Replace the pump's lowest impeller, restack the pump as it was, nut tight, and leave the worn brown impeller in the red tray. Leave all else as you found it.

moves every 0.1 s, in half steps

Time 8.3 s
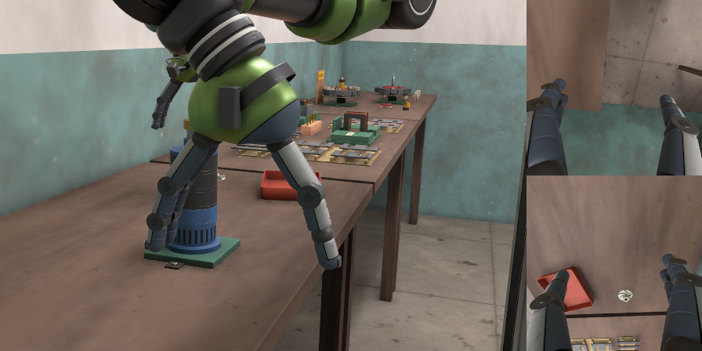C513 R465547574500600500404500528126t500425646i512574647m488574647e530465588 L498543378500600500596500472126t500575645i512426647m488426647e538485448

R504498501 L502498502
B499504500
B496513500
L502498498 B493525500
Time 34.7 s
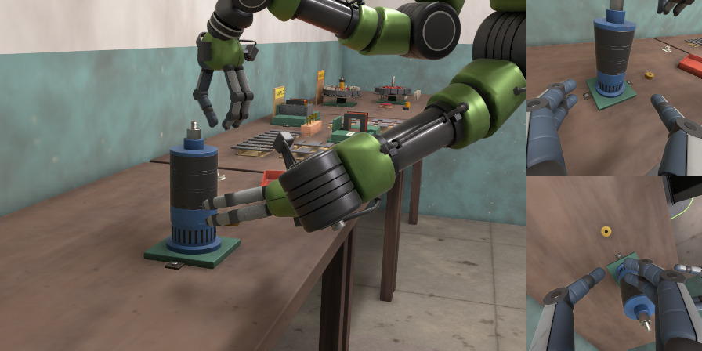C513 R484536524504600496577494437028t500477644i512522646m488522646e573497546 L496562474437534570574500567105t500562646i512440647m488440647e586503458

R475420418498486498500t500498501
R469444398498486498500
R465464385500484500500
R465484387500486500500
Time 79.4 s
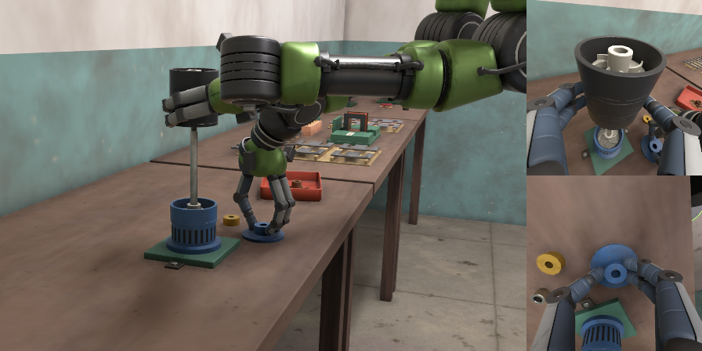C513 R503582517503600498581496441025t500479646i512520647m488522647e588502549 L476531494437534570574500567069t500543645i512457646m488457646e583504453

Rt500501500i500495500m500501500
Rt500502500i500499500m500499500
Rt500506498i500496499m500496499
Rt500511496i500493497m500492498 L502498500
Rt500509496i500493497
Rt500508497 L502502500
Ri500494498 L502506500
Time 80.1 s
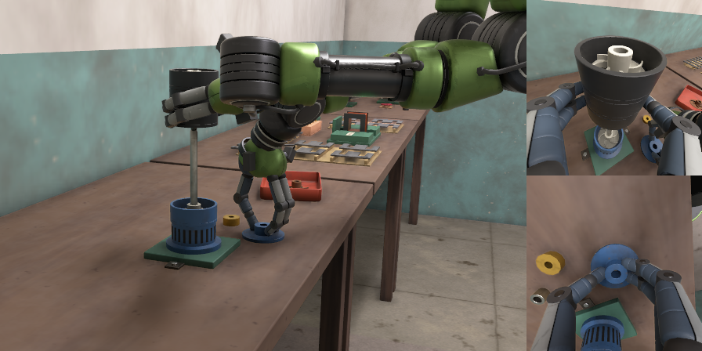C513 R503582517504600498581496441022t500481645i512518646m488522646e588502549 L476531494437534570574500567069t500543645i512457646m488457646e583504453

L504512501
L504518501
L504526501
L502534500
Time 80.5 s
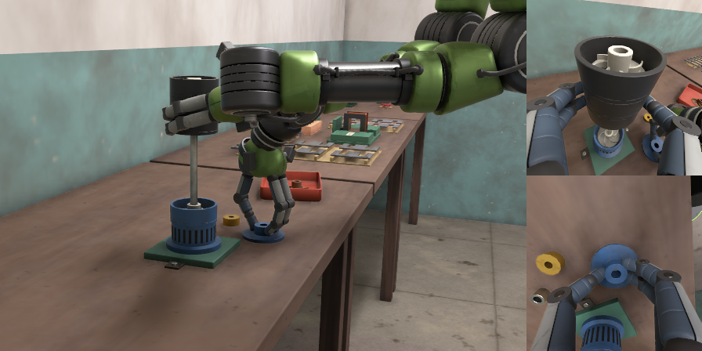C513 R503582517504600498581496441022t500481645i512518646m488522646e588502549 L476535494437534570574500567069t500543645i512457646m488457646e583504453

R502490500 L502540500
R502478500 L502544500
R502456500 L504546501
R502436500 L504548501498500500500
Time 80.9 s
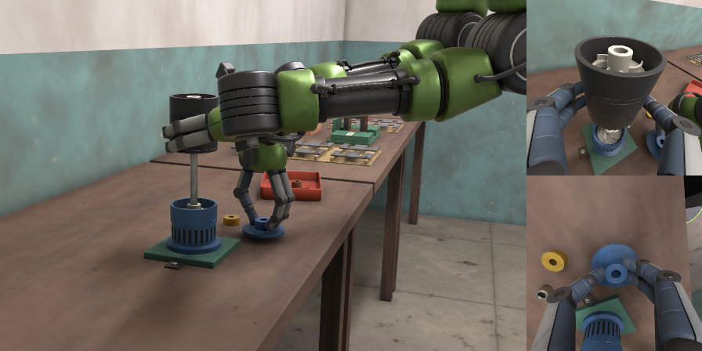C513 R503579517503600498581496441022t500481645i512518646m488522647e589502549 L476542494437534570574500567069t500543645i512457646m488457646e582504453

R502420500 L504548501
R502406500m500492498 L504548501
R502398500500498500500t500509497i500493498 L502548500
R502394502t500511496i500492497m500490497 L502548500
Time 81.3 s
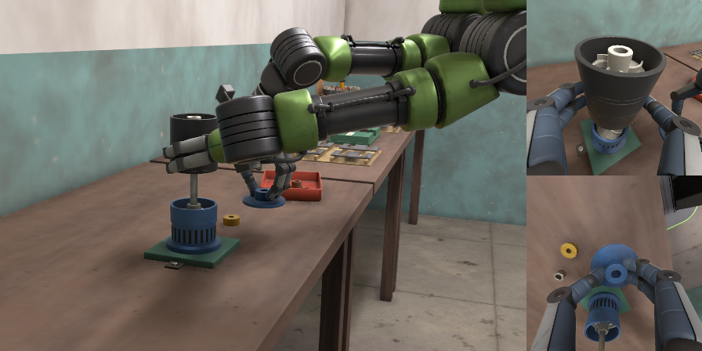C513 R503567517503600498581496441022t500481645i512518646m488521647e591503550 L476549494438535570575500567069t500543645i512457646m488457646e580504453

R502390502500496500500i500491497 L502548500
R502390502 L504546501
R502388500500496498500 L504544501
R502388500500496498500 L504542501
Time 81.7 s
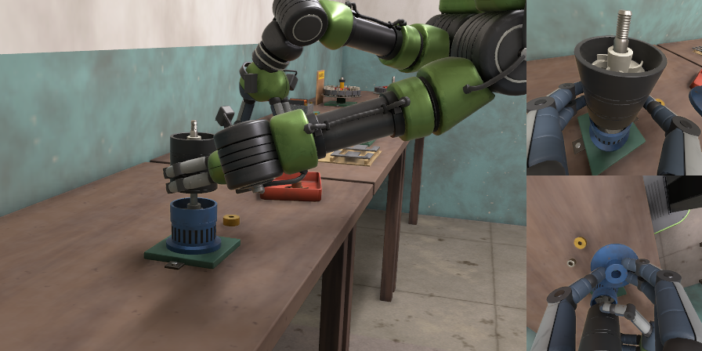C513 R503548517503600498582496443022t500481645i512518646m488521646e591503550 L476557494437535570575500567069t500543645i512457646m488457646e577504453

R502388500 L502538500
R502390500500496500500 L502530500
R504398503 L502522500
R504408503 L504514501500500502500t500491500i500508499m500509499
